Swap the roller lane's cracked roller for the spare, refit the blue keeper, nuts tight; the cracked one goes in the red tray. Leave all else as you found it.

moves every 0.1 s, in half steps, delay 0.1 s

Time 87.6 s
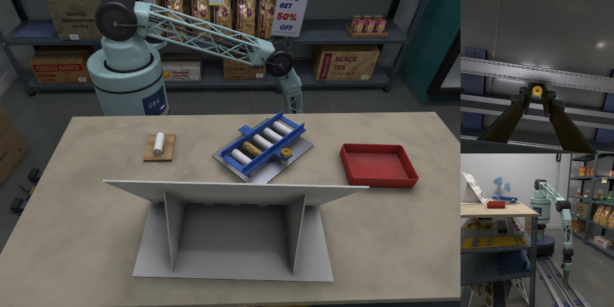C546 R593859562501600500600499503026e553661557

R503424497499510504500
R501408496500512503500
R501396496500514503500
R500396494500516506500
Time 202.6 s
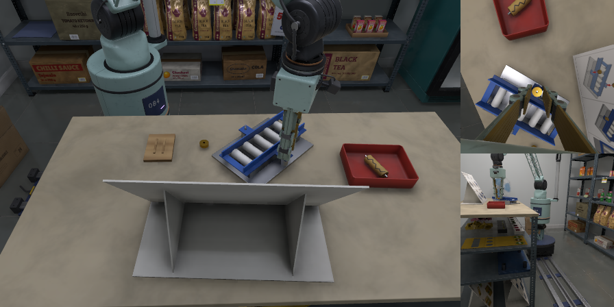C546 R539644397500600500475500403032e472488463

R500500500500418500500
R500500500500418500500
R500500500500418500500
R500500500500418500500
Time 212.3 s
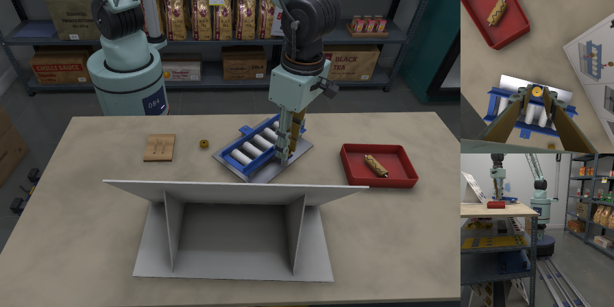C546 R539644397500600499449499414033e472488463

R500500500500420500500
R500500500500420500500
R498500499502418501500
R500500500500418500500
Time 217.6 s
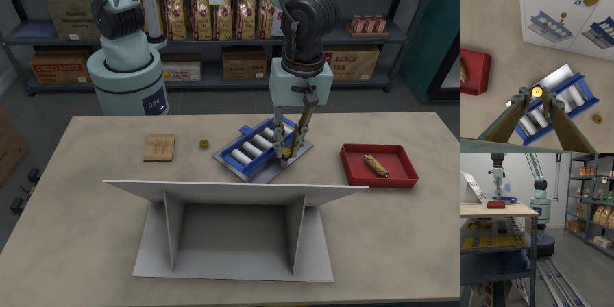C546 R539645397500600500401500512026e472488463

R498498499500582500500
R498498499500582500500
R500498500500582500500
R500498500500582500500
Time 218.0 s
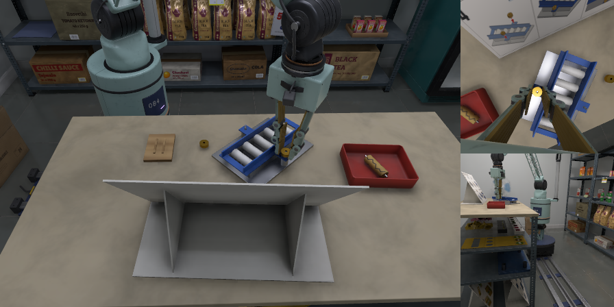C546 R538645397500600500426500567026e472488463

R500498500500582500500
R498498499500582500500
R498498499500582500500
R500498500500582500500
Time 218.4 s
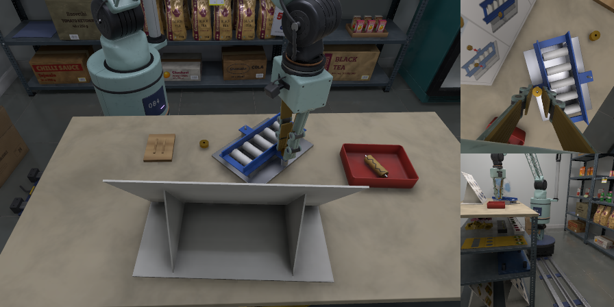C546 R538645397500600500479500598026e472488463

R500498500500582500500
R500498500500582500500
R498498499498582499500
R498498499498572499500
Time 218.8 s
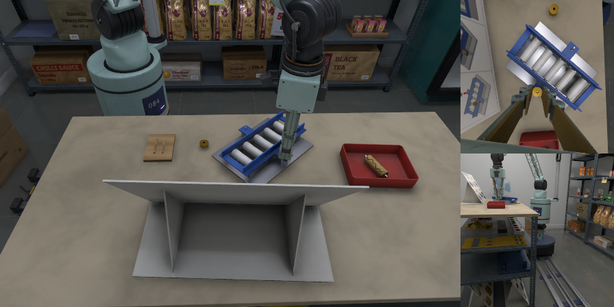C546 R538645397500600500540500592026e472488463

R500498500500540500500
hold
hold
hold
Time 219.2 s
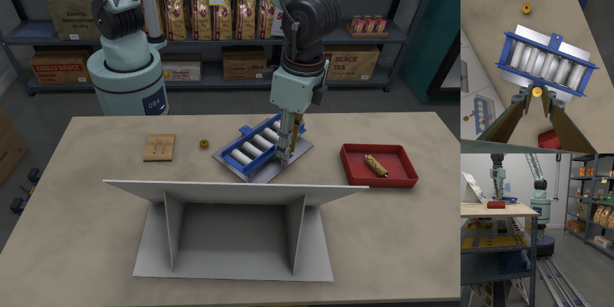C546 R538645397500600500555500583026e472488463

hold
hold
R498496499
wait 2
R500500500
hold
R499500502
hold
R499500502500500500510
R500498500500494500506
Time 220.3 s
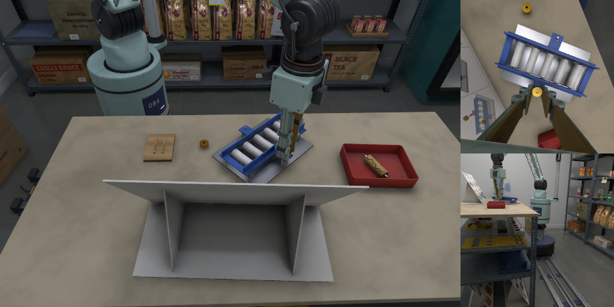C546 R538645397500600500555500583026e472488463

R498498499500484500500
R498498499500458500500
R500500500500432500500
R500500500500420500500
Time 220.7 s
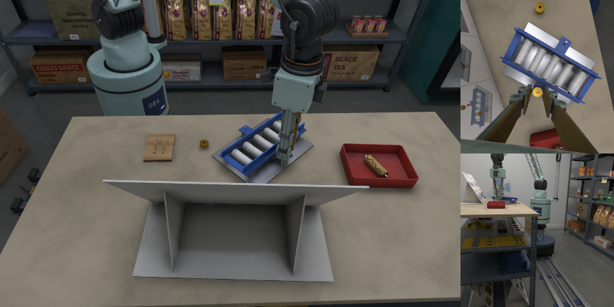C546 R538644397500600500528500596033e472488463

R500500500500420500500
R500502500500420500500
R500500500499418502500
R500500500499418502500
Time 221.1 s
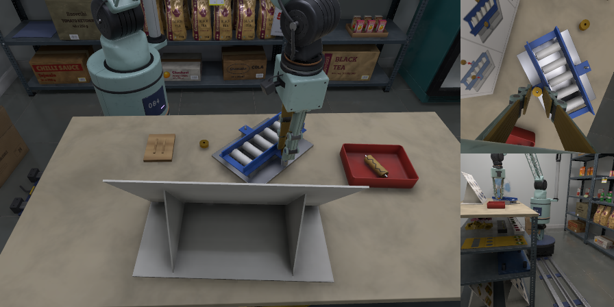C546 R538645397500600500468500595033e472488463

R500500500500418500500
R500500500502418501500
R500500500502418501500
R500500500500420500500
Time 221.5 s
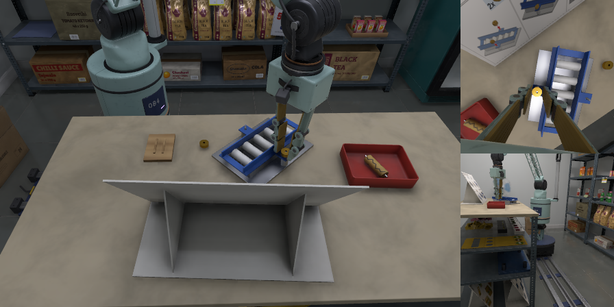C546 R538644397500600500419500558032e472488463

R500500500500420500500
R500500500500418500500
R500502500500418500500
R500500500500420500500
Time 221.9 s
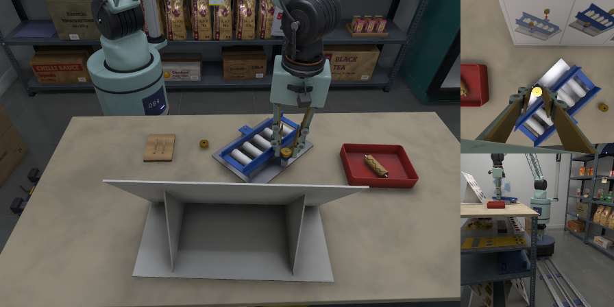C546 R538645397500600500400500500033e472488463

R500500500500420500500
R500500500500418500500
R500500500500418500500
R500500500500418500500
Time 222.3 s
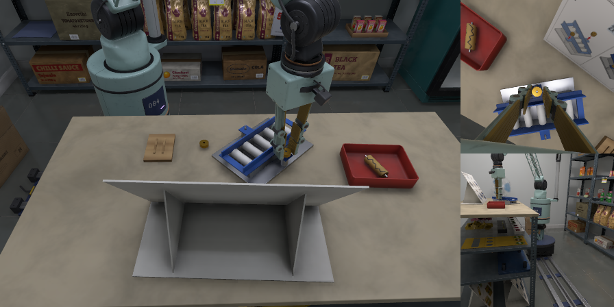C546 R538645397500600500418500443032e472488463

R500500500500418500500
R500500500500420500500
R500500500500420500500
R500500500500418500500
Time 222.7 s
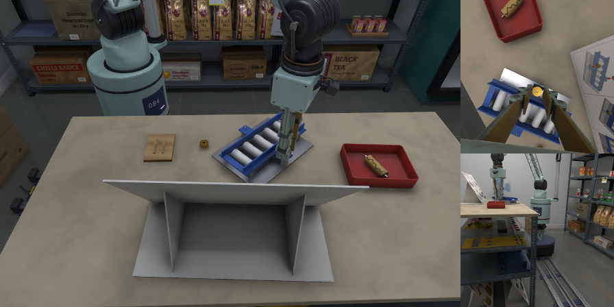C546 R538645397500600500466500406032e472488463

R500500500499418502500
R500500500499420502500
R500500500500420500500
R500500500500418500500
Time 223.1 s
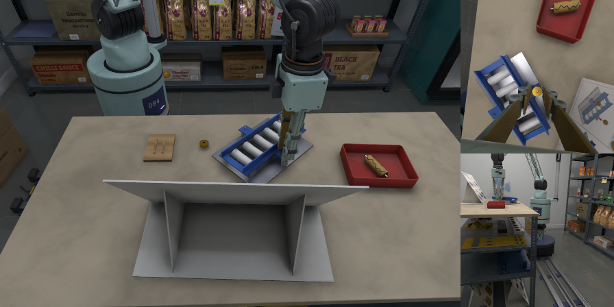C546 R538645397500600500527500404032e472488463

R500500500500418500500
R500500500500418500500
R500500500500432500500
R500500500500464500500
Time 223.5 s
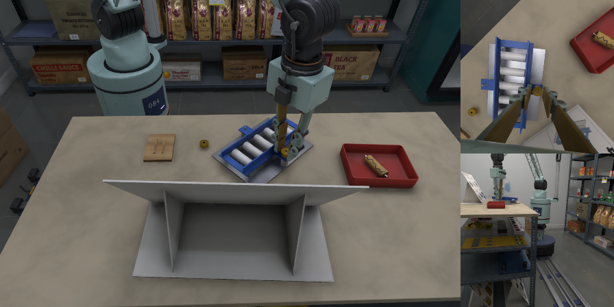C546 R538645397500600500575500434033e472488463

hold
R500500500500500500500
R500500500500500500468
hold
hold
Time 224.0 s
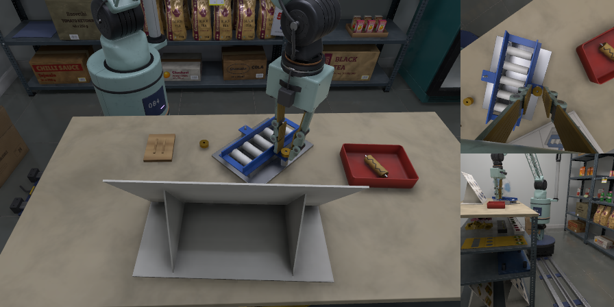C546 R538645397500600500579500438030e472488463

hold
hold
hold
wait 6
R499502502500536500500
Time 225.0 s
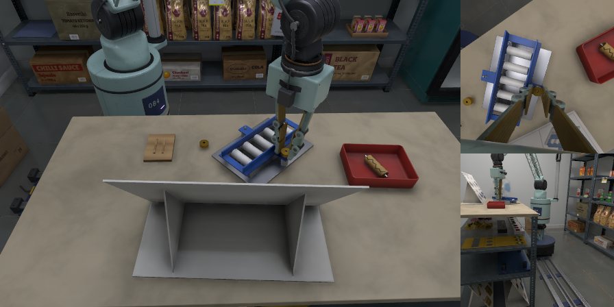C546 R538645397500600500579500438026e472488463

R499502502500570500500
R500502500500582500500
R500502500500582500500
R500502500500582500500
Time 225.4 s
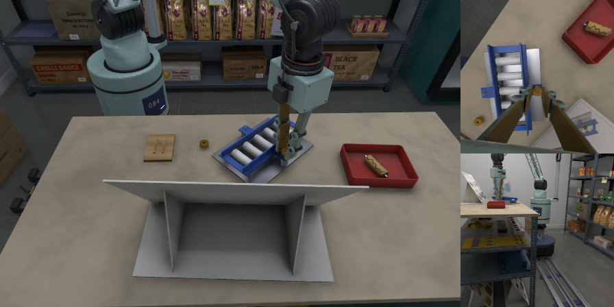C546 R538645397500600500541500409026e472488463

R500502500500582500500
R500502500500582500500
R500502500500580500500
R500502500500580500500
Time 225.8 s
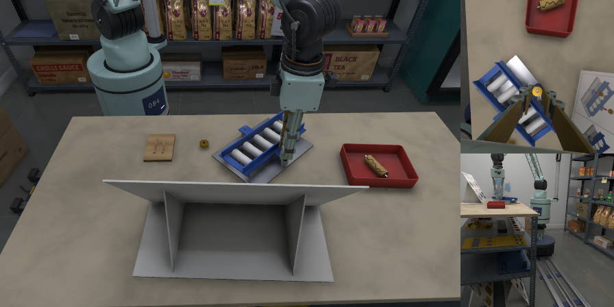C546 R538645397500600500480500402026e472488463

R500500500500582500500
R500500500500582500500
R500500500500582500500
R498500499500582500500
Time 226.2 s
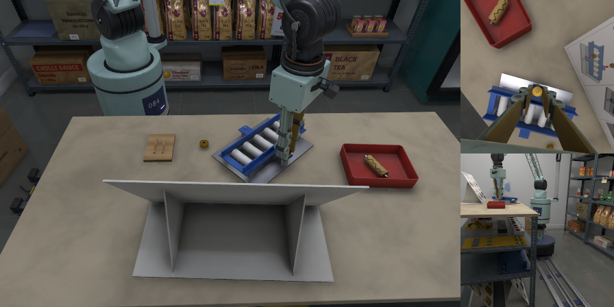C546 R538645397500600500427500431026e472488463

R498500499498582499500
R498500499498580499500
R498500499500580500500
R498500499501582498500
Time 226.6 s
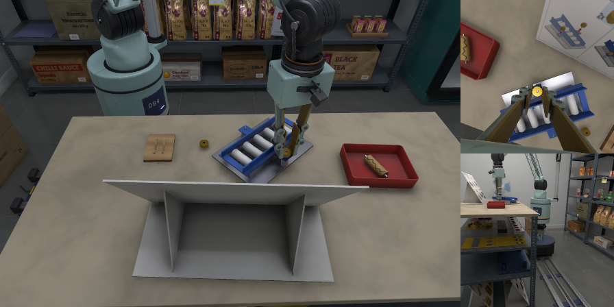C546 R539645397500600499401500485026e472488463

R498500499500582500500
R500500500500486500500
hold
hold
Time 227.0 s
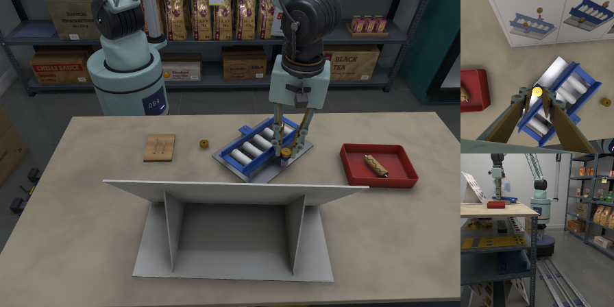C546 R539645397500600500400500509027e472488463

R499500502
hold
R499500502500504500500
R499500502500532500500
R499500502500558500500
